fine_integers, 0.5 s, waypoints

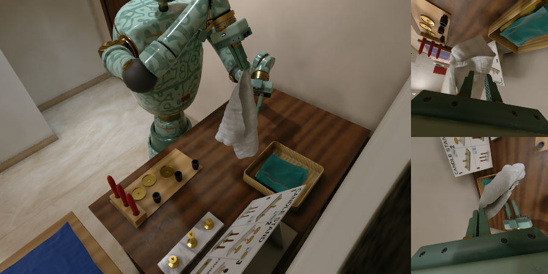R 514 -75 492, 54 6 -84, -84 1 -54, 2. L 505 25 250, 36 -79 -50, 91 41 -1, 25. Base. Camera 897 -651 897, -48 50 -72, 74 67 -2
51420,-7540,49193,-18808,18636,-4944,190,50538,2462,24980,11728,18312,-6833,2532,0,0,0

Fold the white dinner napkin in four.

51414,-7520,49140,-18813,18638,-4939,524,49868,3922,25619,11767,18110,-7037,2573,3,0,0
